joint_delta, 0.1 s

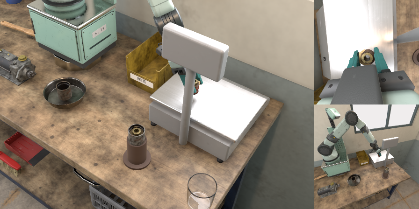R joints -83 46 3 103 40 5 -49, 31 560 1056, -4 47 -88, 100 9 0, 39. Camera 854 962 1835, -60 -40 -69, -57 82 3

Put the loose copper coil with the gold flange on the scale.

R488511492484501503507484
